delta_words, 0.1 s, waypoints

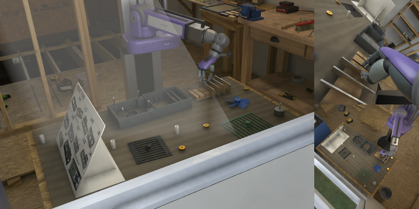R 215 782 1678, 0 100 0, -90 0 -44, 14, tips 15 33 122, 24 62 123, 7 62 123, -8 31 78, -18 32 70. Base. Camera 870, -3 48 88, 100 7 0

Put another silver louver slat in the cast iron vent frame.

R down 4 tipright 1 open 1t500500500i500500500m500500499r500500499l500500500 B500500500
